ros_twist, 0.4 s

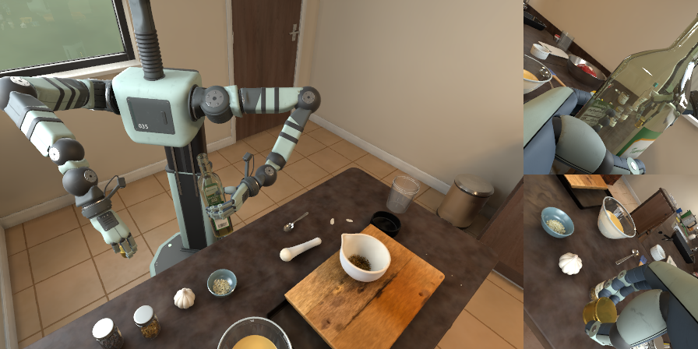R 533 77 170, 0 1 -100, 58 82 0, 26, tips 12 19 104, 20 57 105, 5 58 105, -8 36 47. L 372 257 210, 26 -96 -8, -97 -26 0, 55, tips 13 -5 105, 18 -73 105, 3 -71 105, -11 -73 102. Camera 953 463 794, -78 -8 -62, -13 99 3

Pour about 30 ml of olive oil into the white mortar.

right_twist: {linear: {x: 0.031, y: 0.097, z: -0.140}, angular: {x: 0.00, y: -0.01, z: 0.00}}
right_gripper: {position: 0.011}
right_thumb: {thumb_x: 0.000, thumb_y: 0.000, thumb_z: 0.000}
right_index: {index_x: 0.000, index_y: 0.000, index_z: 0.000}
right_middle: {middle_x: 0.000, middle_y: 0.000, middle_z: 0.000}
right_ring: {ring_x: 0.000, ring_y: 0.000, ring_z: 0.000}
left_twist: {linear: {x: -0.050, y: 0.193, z: 0.030}, angular: {x: 0.12, y: 0.00, z: 0.67}}
left_gripper: {position: 0.040}
left_thumb: {thumb_x: 0.000, thumb_y: 0.000, thumb_z: 0.000}
left_index: {index_x: 0.000, index_y: 0.000, index_z: 0.000}
left_middle: {middle_x: 0.000, middle_y: 0.000, middle_z: 0.000}
left_ring: {ring_x: 0.000, ring_y: 0.000, ring_z: 0.000}
